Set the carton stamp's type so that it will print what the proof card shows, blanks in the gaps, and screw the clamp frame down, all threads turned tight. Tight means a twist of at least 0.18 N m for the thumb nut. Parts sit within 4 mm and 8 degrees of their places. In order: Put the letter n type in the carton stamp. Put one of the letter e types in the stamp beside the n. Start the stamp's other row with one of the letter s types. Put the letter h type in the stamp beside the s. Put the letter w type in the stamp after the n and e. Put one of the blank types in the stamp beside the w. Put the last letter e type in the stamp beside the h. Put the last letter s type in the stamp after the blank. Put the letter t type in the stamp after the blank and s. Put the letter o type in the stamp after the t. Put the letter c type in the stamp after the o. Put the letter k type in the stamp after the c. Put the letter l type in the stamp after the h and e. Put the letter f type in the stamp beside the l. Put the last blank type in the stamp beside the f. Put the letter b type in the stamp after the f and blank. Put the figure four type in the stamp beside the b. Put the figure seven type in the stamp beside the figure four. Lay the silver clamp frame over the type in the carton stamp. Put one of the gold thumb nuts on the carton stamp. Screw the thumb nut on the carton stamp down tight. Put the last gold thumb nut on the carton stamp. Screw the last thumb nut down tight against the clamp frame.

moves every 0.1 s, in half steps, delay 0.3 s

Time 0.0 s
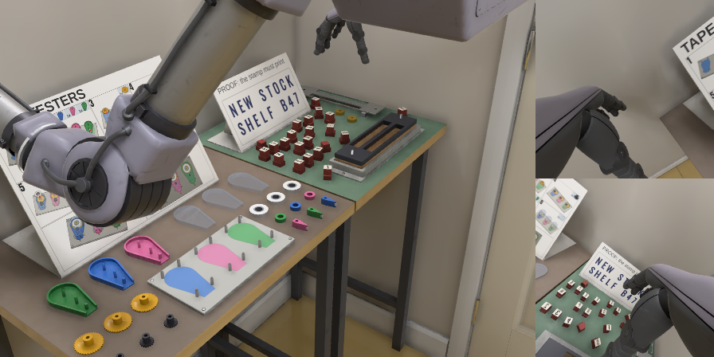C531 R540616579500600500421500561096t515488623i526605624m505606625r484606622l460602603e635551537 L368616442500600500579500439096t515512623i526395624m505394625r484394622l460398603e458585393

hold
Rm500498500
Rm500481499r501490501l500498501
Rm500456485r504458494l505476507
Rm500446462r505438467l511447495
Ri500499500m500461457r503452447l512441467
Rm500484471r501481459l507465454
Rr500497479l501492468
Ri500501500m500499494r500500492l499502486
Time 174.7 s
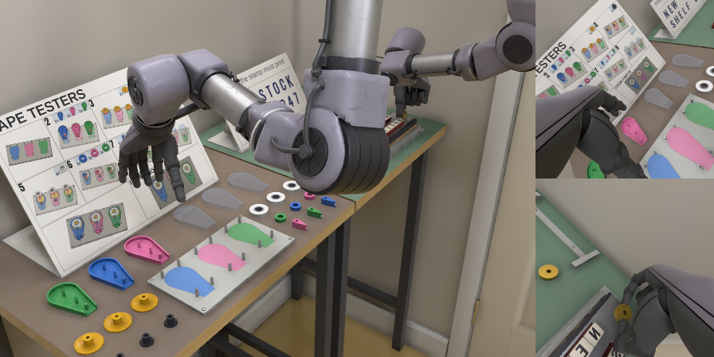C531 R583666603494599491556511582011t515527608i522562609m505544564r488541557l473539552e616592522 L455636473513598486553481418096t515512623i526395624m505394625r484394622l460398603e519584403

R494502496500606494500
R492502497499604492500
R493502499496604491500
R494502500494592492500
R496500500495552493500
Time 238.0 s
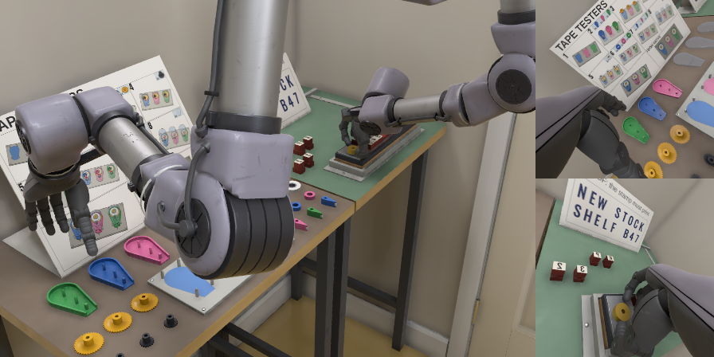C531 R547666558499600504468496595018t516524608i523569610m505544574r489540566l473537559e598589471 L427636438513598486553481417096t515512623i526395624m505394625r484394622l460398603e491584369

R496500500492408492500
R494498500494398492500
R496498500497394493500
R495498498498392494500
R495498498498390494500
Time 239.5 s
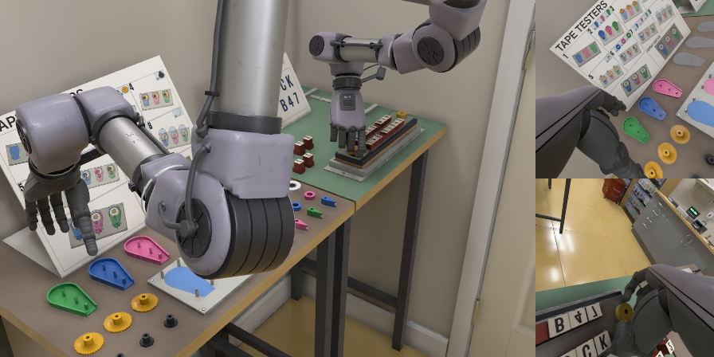C531 R545666557498600507508507401018t516524608i523569610m505543574r489540566l473537559e577588513 L427636438513598486553481417096t515512623i526395624m505394625r484394622l460398603e491584369

hold
hold
R500502500t500501500i500498500
Rt500504500i500495500
R500502500
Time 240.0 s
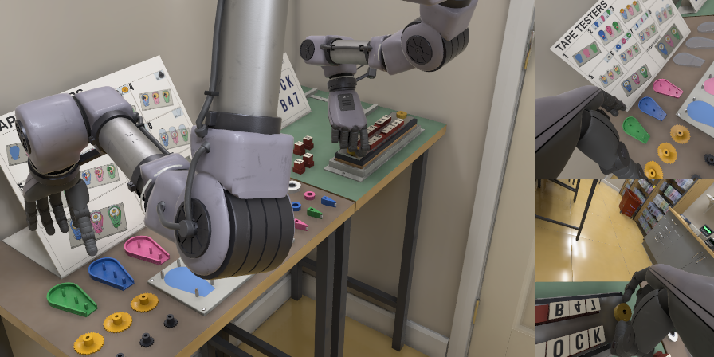C531 R545666557498600505518505402018t516524608i523569610m505543574r489540566l473537559e572587513 L427636438513598486553481417096t515512623i526395624m505394625r484394622l460398603e491584369

Rt500503500i500495500
Rt500502500i500495500
Rt500499499i500499499
Rt500501499i500497498m500500498r500500498l500500498
R498500501503508501500t501504498i500495497m500500497r500500497
R499500503504546500500m500500497r500500497l500500497
R499500503507586501500t500505499i499494498m500500497r500500497
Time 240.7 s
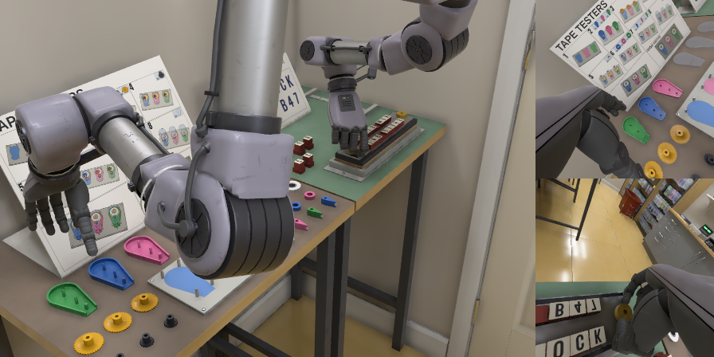C531 R545666557498600505518505402012t516527608i522564610m505543574r489540566l473537559e572587513 L427636438513598486553481417096t515512623i526395624m505394625r484394622l460398603e491584369

R502500504507604501500m500500497r500500497l500500498
R502500504504612500500m500500497r500500497l500500498
R502500506503610501500m500500497r500501497l500500498
R504502505501608502500m500500497r500501497l500501498
R505502507499612503500
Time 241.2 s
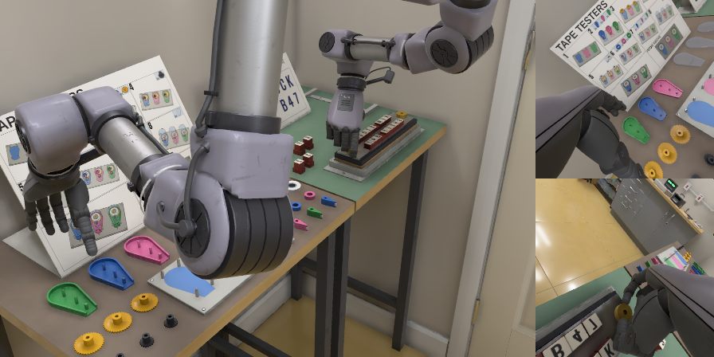C531 R545666557502599510465510407011t515528608i522563609m505543570r489540561l473537556e585588511 L427636438513598486553481417096t515512623i526395624m505394625r484394622l460398603e491584369

R507502506498610505500m500500497r500501498l500501498
R509502505499610509500
R509502505501610508500
R508500503504604509500t501504499i499493497m500501499r500501499l500501499
R507500501506602510500
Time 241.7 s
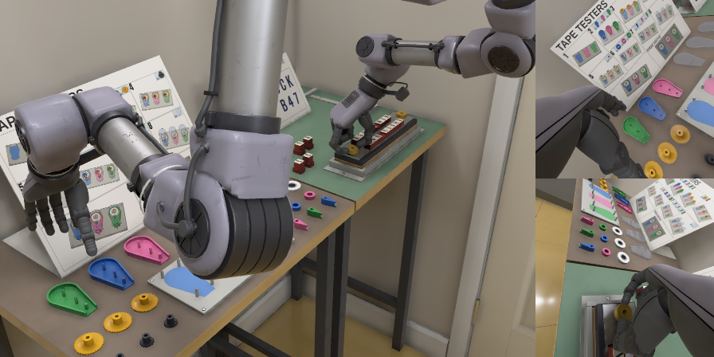C531 R545666558509600503402510484010t515528608i522563610m505544565r488541557l473538553e606586501 L427636438513598486553481417096t515512623i526395624m505394625r484394622l460398603e491584369

R509502501506594508500
R506502500508586508500
R504502500509582505500
R504502498510582502500
R503502497510584502500
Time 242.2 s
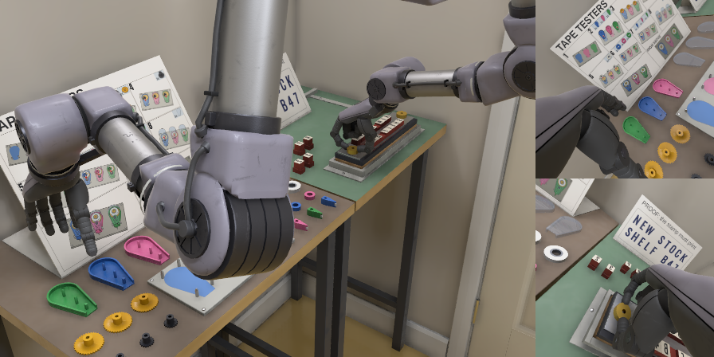C531 R546666558500600499432501573010t516528608i522563610m505544563r488543556l472540551e606588480 L427636438513598486553481417096t515512623i526395624m505394625r484394622l460398603e491584369

R503504497510590502500
R503504497508600499500
R501504497507606497500
R499504498505610496500
R499504498503608497500
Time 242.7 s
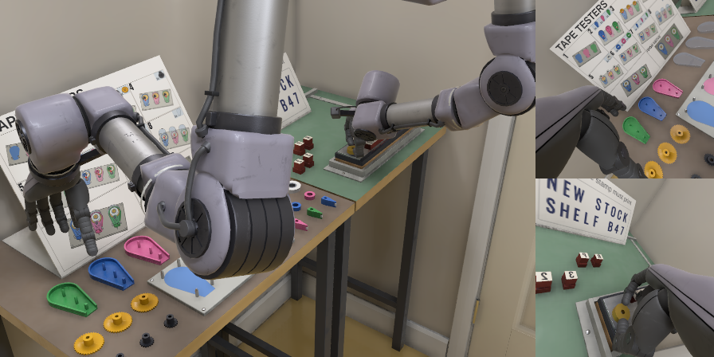C531 R547666558498600507506493600011t515527608i522562609m505544563r488543556l472540551e592590470 L427636438513598486553481417096t515512623i526395624m505394625r484394622l460398603e491584369

R499502498499610498500
R499502498496612500500
R498502501496612502500
R498502501496610506500
R498502501497610508500
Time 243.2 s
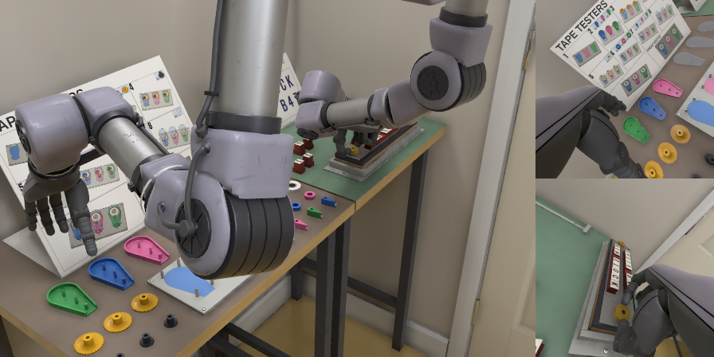C531 R547666556507599507588491547011t514527608i522562609m505544563r488543556l472540551e568592481 L427636438513598486553481417096t515512623i526395624m505394625r484394622l460398603e491584369

R498502501498584505500
R501500502497542503500
hold
hold
hold
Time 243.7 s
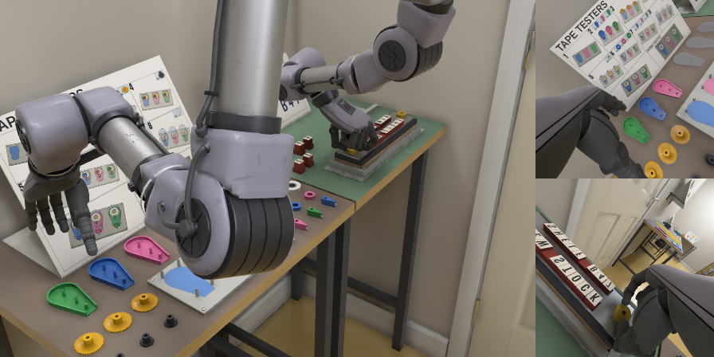C531 R546666556504600500588497453011t514527608i522562609m505544563r488543556l472540551e559588504 L427636439513598486553481417096t515512623i526395624m505394625r484394622l460398603e491584369

Rt502503499i500498499
R503500501499492498500t499500500i500499500
R503498501500454496500t500499500i500501500
R504500500499414492500
R505502496501394491500t501498500i500502500
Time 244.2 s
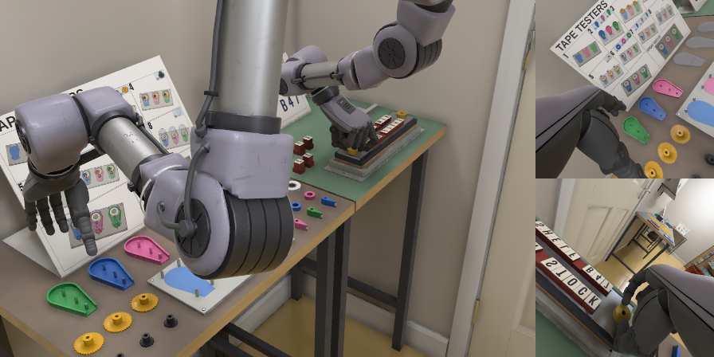C531 R546666556503600499587497450011t514527608i522562609m505544563r488543556l472540551e559588505 L427636438513598486553481417096t515512623i526395624m505394625r484394622l460398603e491584369

R504500498503390492500i500502500
R504500498504392494500t500495500i501504500
R503500501503388497500t500495500
R503502501502388499500
R503500503501388502500t500501500i500503500m500499505r500498504l500499504
